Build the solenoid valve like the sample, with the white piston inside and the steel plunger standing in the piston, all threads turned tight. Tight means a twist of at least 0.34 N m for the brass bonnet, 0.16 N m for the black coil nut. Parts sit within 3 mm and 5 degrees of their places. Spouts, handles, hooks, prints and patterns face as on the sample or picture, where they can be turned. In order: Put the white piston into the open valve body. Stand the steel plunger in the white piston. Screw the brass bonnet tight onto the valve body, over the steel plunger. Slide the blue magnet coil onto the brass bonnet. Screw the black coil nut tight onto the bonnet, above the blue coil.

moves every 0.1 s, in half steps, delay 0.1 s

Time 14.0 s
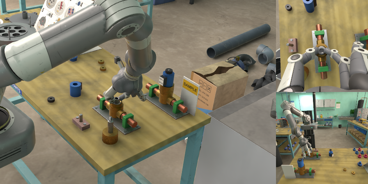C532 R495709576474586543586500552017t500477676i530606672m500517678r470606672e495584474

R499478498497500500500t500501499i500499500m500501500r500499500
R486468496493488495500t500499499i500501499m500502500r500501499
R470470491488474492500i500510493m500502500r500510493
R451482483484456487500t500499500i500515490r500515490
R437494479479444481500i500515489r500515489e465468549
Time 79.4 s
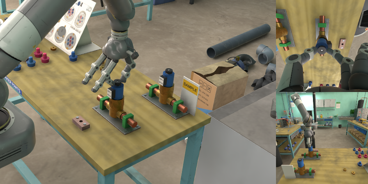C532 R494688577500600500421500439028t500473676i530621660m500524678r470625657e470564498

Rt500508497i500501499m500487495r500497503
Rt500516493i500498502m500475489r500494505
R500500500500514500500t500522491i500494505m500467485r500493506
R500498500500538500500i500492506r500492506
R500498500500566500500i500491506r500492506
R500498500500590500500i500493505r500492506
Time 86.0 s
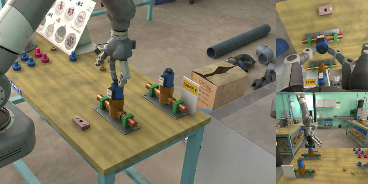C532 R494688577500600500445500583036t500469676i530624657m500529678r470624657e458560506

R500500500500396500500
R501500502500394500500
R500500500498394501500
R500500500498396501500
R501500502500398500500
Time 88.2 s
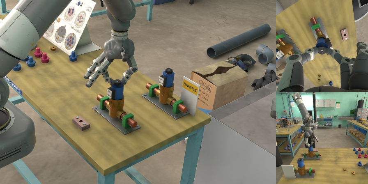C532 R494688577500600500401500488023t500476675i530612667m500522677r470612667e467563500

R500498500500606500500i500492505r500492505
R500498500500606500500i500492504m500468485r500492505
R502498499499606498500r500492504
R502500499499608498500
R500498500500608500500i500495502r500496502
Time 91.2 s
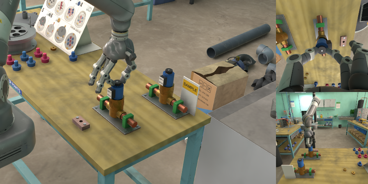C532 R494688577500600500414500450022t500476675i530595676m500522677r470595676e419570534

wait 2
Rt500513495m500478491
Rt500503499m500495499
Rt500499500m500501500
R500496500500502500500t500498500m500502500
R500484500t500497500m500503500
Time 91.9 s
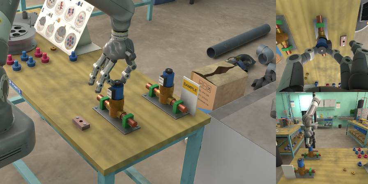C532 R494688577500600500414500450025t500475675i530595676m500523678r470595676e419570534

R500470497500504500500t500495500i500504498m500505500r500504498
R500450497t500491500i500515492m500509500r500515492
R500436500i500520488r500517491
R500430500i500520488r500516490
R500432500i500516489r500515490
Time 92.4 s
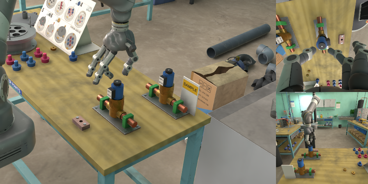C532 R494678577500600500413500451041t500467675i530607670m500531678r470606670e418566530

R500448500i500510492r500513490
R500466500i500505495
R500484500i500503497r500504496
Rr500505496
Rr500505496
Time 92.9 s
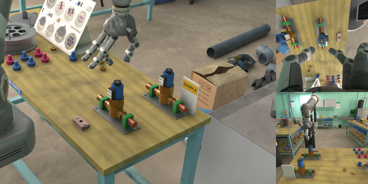C532 R494665577500600500413500451045t500465675i530620661m500533678r470620661e416562526

hold
Ri500505496r500501499
hold
hold
Ri500501499r500502498
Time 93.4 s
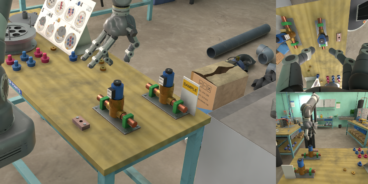C532 R494666577500600500413500451045t500465675i530624658m500533678r470623658e417562526

hold
hold
hold
hold
hold
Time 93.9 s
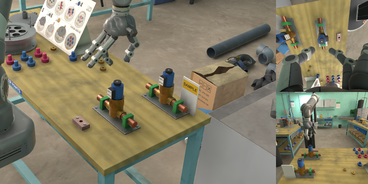C532 R494666577500600500413500451045t500465675i530625657m500533678r470623659e417562526

hold
hold
hold
hold
hold
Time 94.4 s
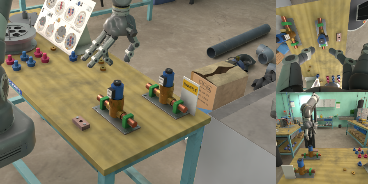C532 R494666577500600500413500451045t500465675i530625657m500533678r470623659e417562526

done
